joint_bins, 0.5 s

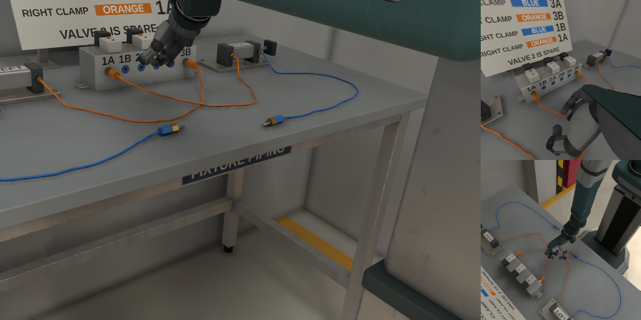R joints 7 59 117 -34 64, 572 -30 85, 35 50 -79, 55 -80 -26, 15, tips 17 26 106, 17 68 107, 7 44 74. Torso joints 818. Camera -226 462 358, 66 -62 -43, -65 -76 9

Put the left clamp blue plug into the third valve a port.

128 137 153 57 65 39 128 128 128 128 128 128 128 128 128 128
